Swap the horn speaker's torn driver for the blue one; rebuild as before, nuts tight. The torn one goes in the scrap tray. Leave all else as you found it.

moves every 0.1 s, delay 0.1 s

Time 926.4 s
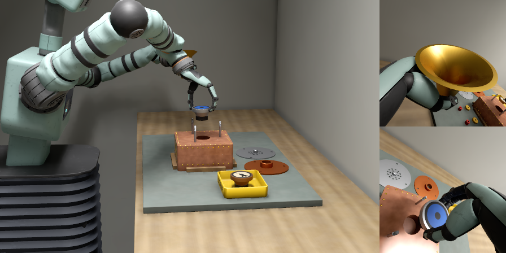C515 R508587639500600499591499458050t514507605i520570605m505569605e464519581 L493571744509531405400500490028t513481604i520441605m506440605e397585791

R499524499
R498518498
R498509498
R499502499
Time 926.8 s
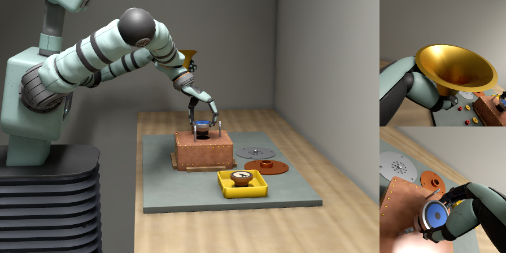C515 R508597639500600499591499458050t514507605i520570605m505569605e467523582 L493572744509531405400500490028t513481604i520441605m506440605e397585791

hold
hold
R500498497501500501500
Lt500487497
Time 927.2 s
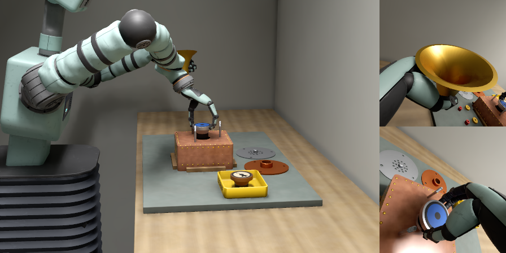C515 R508598639500600499591499458050t514507605i520570605m505569605e467524582 L493571744509531405400500490028t513481604i520441605m506440605e397585791

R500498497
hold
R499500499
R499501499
